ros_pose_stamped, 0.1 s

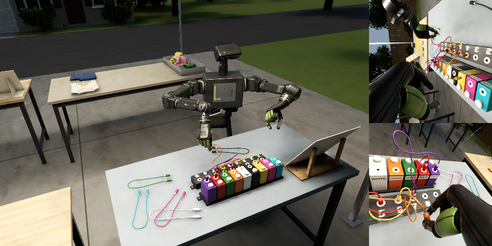R 639 -179 147, 7 21 -98, 94 -35 -1, 1, tips 15 37 125, 16 60 126, 7 45 64, -10 43 57, -21 41 52. L 663 151 271, 71 -9 -70, 12 99 0, 13, tips 15 -27 124, 15 -67 125, 6 -44 74, -10 -40 66, -22 -39 60. Base. Camera 1755 -349 935, -87 3 -49, 5 100 -4
right_pose: {position: {x: 0.6385, y: -0.1794, z: 0.1473}, orientation: {x: -0.818, y: -0.565, z: -0.087, w: 0.067}}
right_gripper: {position: 0.0006}
right_thumb: {thumb_x: 0.0147, thumb_y: 0.0367, thumb_z: 0.1245}
right_index: {index_x: 0.0155, index_y: 0.0596, index_z: 0.1257}
right_middle: {middle_x: 0.0067, middle_y: 0.0450, middle_z: 0.0638}
right_ring: {ring_x: -0.0100, ring_y: 0.0428, ring_z: 0.0569}
right_little: {little_x: -0.0215, little_y: 0.0412, little_z: 0.0518}
left_pose: {position: {x: 0.6626, y: 0.1506, z: 0.2710}, orientation: {x: 0.055, y: 0.921, z: -0.025, w: 0.385}}
left_gripper: {position: 0.0131}
left_thumb: {thumb_x: 0.0149, thumb_y: -0.0272, thumb_z: 0.1244}
left_index: {index_x: 0.0153, index_y: -0.0667, index_z: 0.1253}
left_middle: {middle_x: 0.0064, middle_y: -0.0439, middle_z: 0.0737}
left_ring: {ring_x: -0.0097, ring_y: -0.0400, ring_z: 0.0660}
left_little: {little_x: -0.0216, little_y: -0.0390, little_z: 0.0596}
base: {forward: 0.0000, left: 0.0000, turn_left: 0.000}

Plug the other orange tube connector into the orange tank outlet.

right_pose: {position: {x: 0.6560, y: -0.1600, z: 0.1609}, orientation: {x: -0.804, y: -0.564, z: -0.152, w: 0.113}}
right_gripper: {position: 0.0000}
right_thumb: {thumb_x: 0.0154, thumb_y: 0.0445, thumb_z: 0.1224}
right_index: {index_x: 0.0166, index_y: 0.0506, index_z: 0.1237}
right_middle: {middle_x: 0.0066, middle_y: 0.0450, middle_z: 0.0638}
right_ring: {ring_x: -0.0102, ring_y: 0.0428, ring_z: 0.0565}
right_little: {little_x: -0.0213, little_y: 0.0413, little_z: 0.0512}
left_gripper: {position: 0.0130}
left_thumb: {thumb_x: 0.0150, thumb_y: -0.0272, thumb_z: 0.1244}
left_index: {index_x: 0.0149, index_y: -0.0670, index_z: 0.1250}
left_middle: {middle_x: 0.0063, middle_y: -0.0443, middle_z: 0.0734}
left_ring: {ring_x: -0.0097, ring_y: -0.0400, ring_z: 0.0661}
left_little: {little_x: -0.0212, little_y: -0.0391, little_z: 0.0590}
base: {forward: 0.0000, left: -0.0001, turn_left: 0.000}
